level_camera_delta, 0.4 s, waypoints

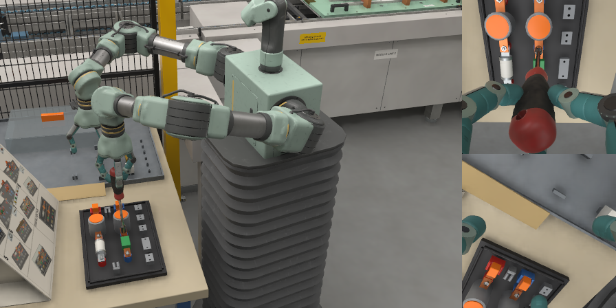R -411 998 1521, 0 100 0, 96 0 27, 104, tips 0 -60 147, 52 30 147, -52 30 147. L -285 933 1264, 0 100 0, 69 0 72, 25, tips 0 17 146, 18 -14 146, -17 -12 146. Base. Camera 2027, 1 56 83, 100 -3 0

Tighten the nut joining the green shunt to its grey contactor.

R500500500500500500501t500499500i501500500m500500500 L500494500500539500485t501488495i467511479m532509481 B500500500
